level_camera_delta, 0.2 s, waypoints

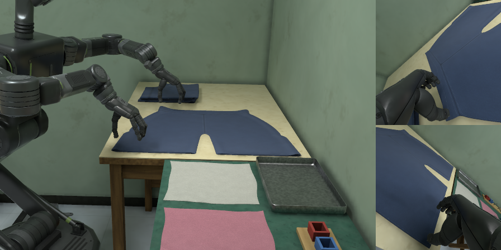R -189 505 1307, 0 100 0, 100 0 -3, 66, tips 15 6 125, 21 87 126, 4 88 125, -12 88 122, -27 90 109. L -65 505 1731, 0 100 0, -100 0 3, 67, tips 15 -6 125, 21 -88 126, 4 -87 125, -12 -88 122, -27 -90 109. Base. Camera 559, 1 34 94, 100 -2 0

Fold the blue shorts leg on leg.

R500514501500499500501t499500500i500500500m500499500r500500500l500500500 L500514500501499499499t500500500i500500500m500501500r500500500l500500500
